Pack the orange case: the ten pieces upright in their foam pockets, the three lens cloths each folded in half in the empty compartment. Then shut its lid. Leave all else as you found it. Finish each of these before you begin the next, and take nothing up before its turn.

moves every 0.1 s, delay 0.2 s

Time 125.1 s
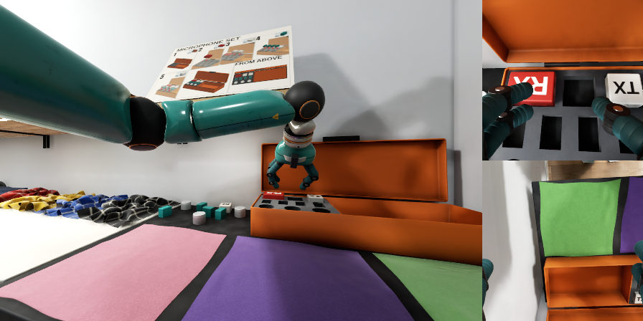C500 R599462281500600500403500526126t500425646i512574647m488574647e530433277 L532519366509574567596511475054t500536646i512465647m488465647e454487324 E515500

L464501510499497500500e469504500
L465501510
L465501510500498500500
L465502513500497500500
L464505516499497500500
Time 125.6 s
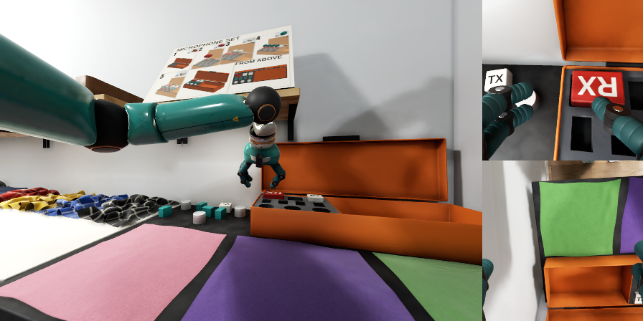C500 R599462281500600500403500526126t500425646i512574647m488574647e530433277 L512519371506574567597511480054t500536646i512465647m488465647e436488324 E515500

L466507519499498500500
L468508521499498501500
L472510521499498501500
L478512521
L484516523498502501500
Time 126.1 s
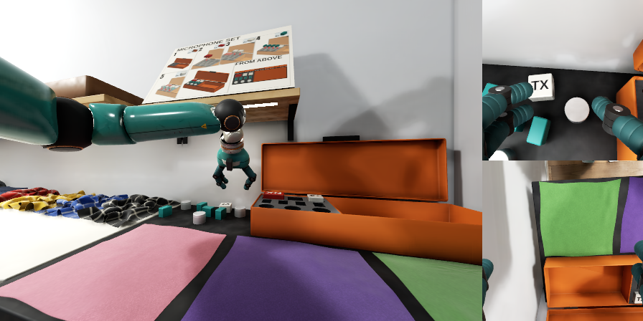C500 R599462281500600500403500526126t500425646i512574647m488574647e530433277 L494523382502575566598512484054t500536646i512465647m488465647e423488321 E515500

L489519524497504503500
L494518521497504503500
L498515516498504502500
L499508508
L500502502500501501500
